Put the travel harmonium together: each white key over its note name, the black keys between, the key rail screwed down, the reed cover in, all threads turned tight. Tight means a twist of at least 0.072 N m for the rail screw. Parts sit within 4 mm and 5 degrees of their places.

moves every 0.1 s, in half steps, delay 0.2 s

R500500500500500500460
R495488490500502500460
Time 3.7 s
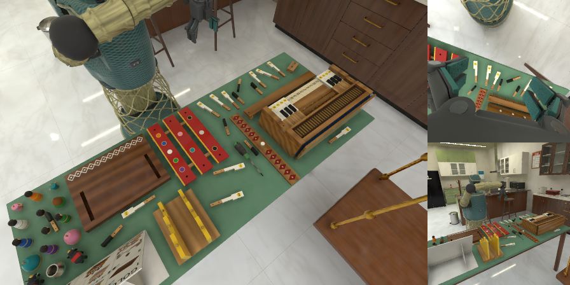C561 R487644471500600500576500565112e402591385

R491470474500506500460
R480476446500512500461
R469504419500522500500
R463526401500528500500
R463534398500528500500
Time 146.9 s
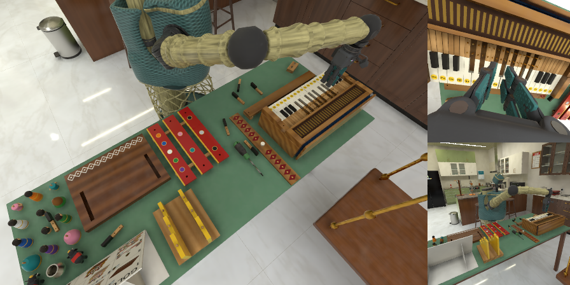C561 R626669422489599493415487448019e524598383

R498498501 B479501433
B480501436
B483501444
B486501456
B490500471
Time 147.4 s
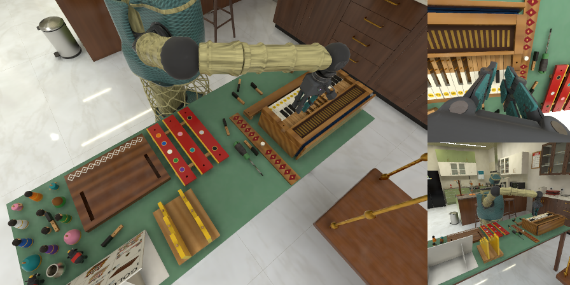C561 R586668386488599496405488471019e478598372

R505500504 B495500487
R506500505
R506502502
hold
hold
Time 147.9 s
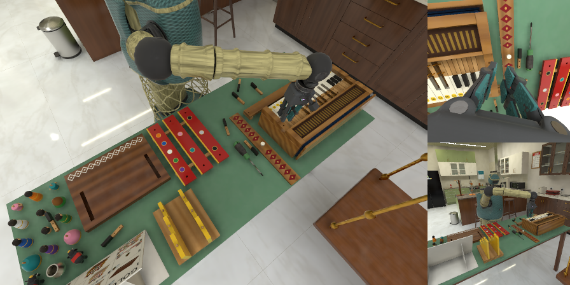C561 R573669378488599497403488478019e460598372

hold
E501500
E516500
E544500
E576500
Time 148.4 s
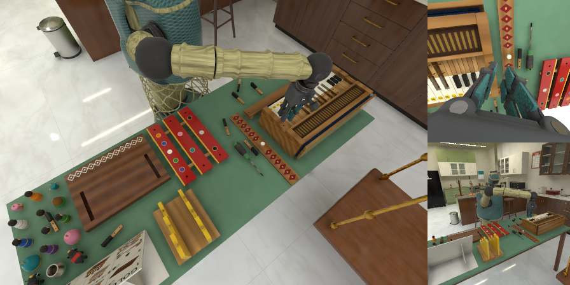C561 R573669378488599497403488478019e460598372

E597500
E599500
E581499
hold
R499500498
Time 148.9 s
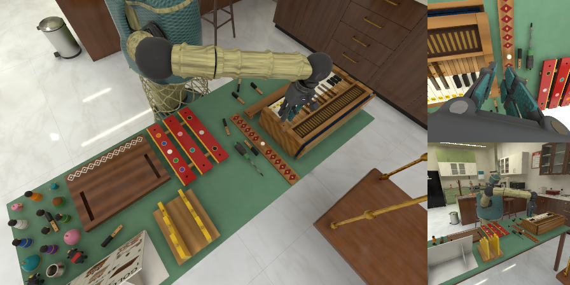C561 R573669378488599497403488478019e460598372

hold
hold
hold
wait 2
R500480515
R500468535500498500500
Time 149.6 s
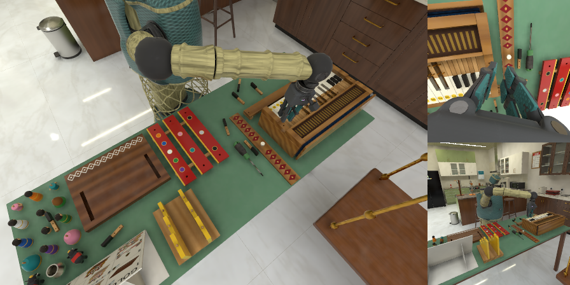C561 R573669378488599497403488478019e460598372

R493484566501494497500
R488514588500490496513
R484532594501488497500
R482536595503488497500
R483538597503488497500
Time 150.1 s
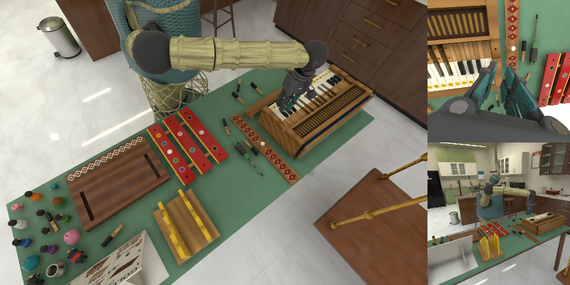C561 R571666391490599496404489474025e459594374

R482538595503488497500
R482538595503488497500
R482538595503488497500e515504504
R482538595503488497500
R484540594503488497500
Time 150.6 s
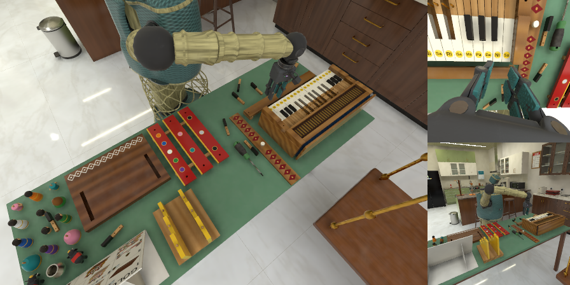C561 R566677417493600497408493462032e461592376

R483538597505488496500
R483536597505488496500
R484538594503488497500
R483538592503488497500
R483536588503490497500
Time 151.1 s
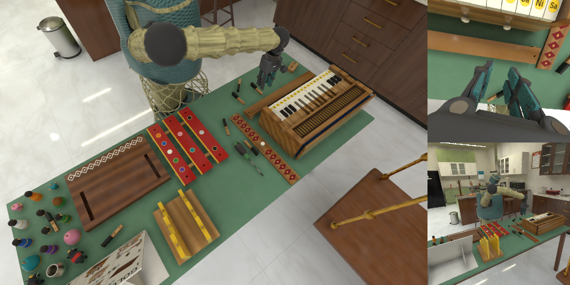C561 R561688443497600498412497452032e468592380

R485530576503490497500e536508517
R489522557
R494516537502498499500
R496508521
hold
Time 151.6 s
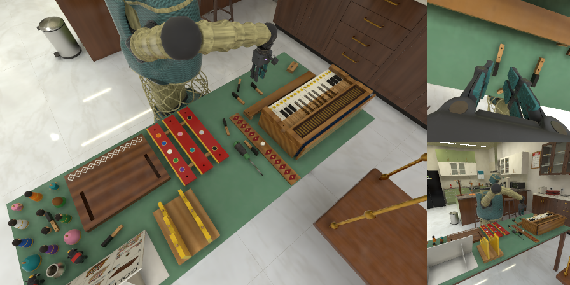C561 R557697464500600499417499444032e478592386

hold
hold
hold
hold
hold
hold
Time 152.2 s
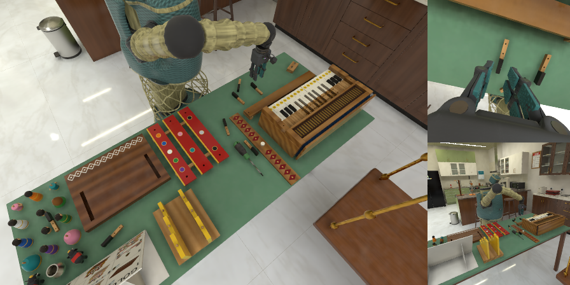C561 R557698467500600500417500444032e479592387

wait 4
R498522501500498500500
R496546500
R497560499
R500556500500498500500
R498544501
R498530501
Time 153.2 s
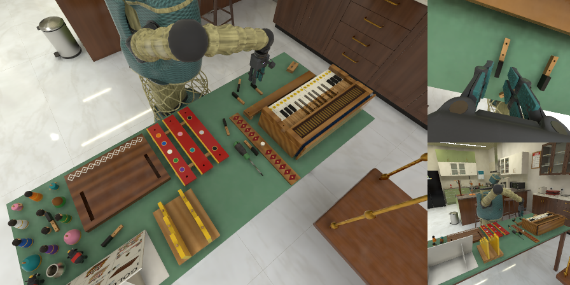C561 R556706466500600500418500443032e483596387

R498514501
R500504500
hold
R500500500500500500474
hold
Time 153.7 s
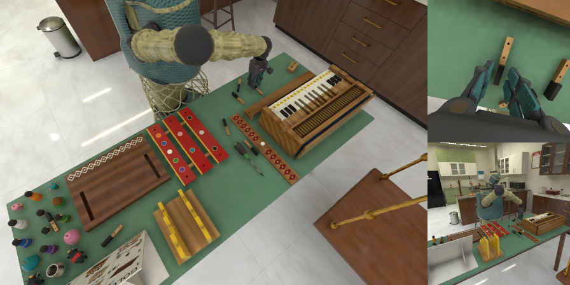C561 R556713467500600500418500442032e485599387

hold
hold
hold
hold
R500470500
R500438500
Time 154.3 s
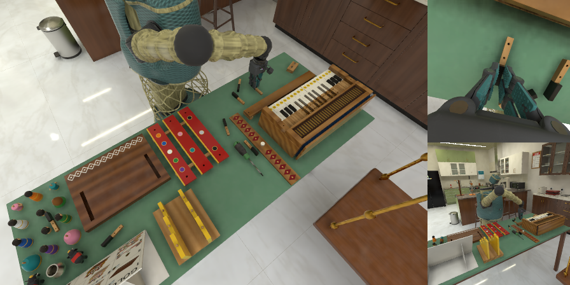C561 R556714467500600500418500442011e485599387

R501412502
R504400500
R519398494e470472500
R537408489
R563434480
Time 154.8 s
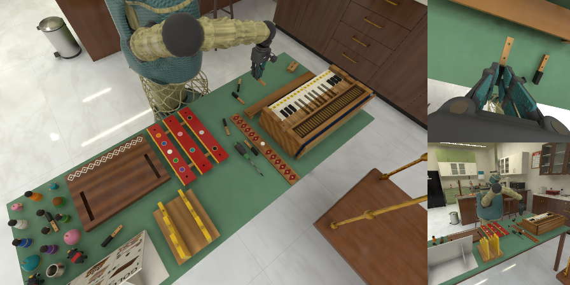C561 R557693466501600500418500442011e478591387

R586458472
R599480467
R602492465
R603496467499498498500
R603496467
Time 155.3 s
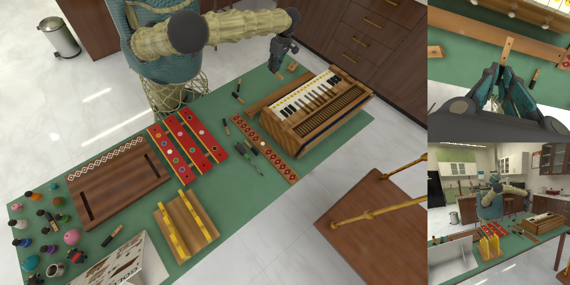C561 R577679460499600500418499442011e482591390

R603496467
R603496467
R603494467
R603496467
R603496467
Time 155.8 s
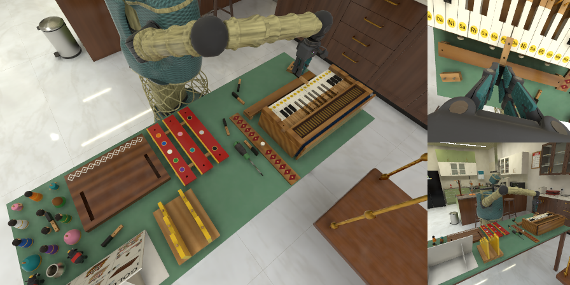C561 R605677451499600501419500442011e497599398

R601498468
R593498469
R582502474
R559510481
R537518489
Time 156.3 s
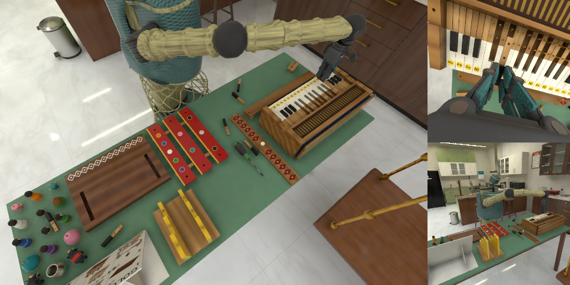C561 R632676442499600501419500442011e514610411

R517514493
R506504498
R500500504
R500500504
R500500500
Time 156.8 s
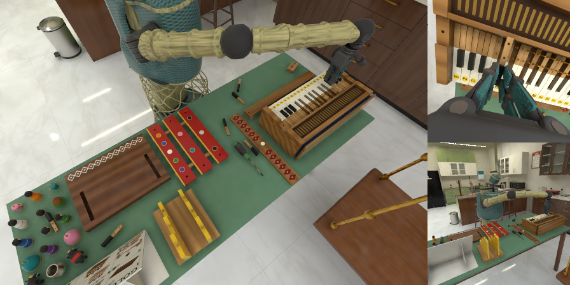C561 R639678440500600500419500442011e521617417

R499500498
R499500498
R499500498
hold
hold
hold
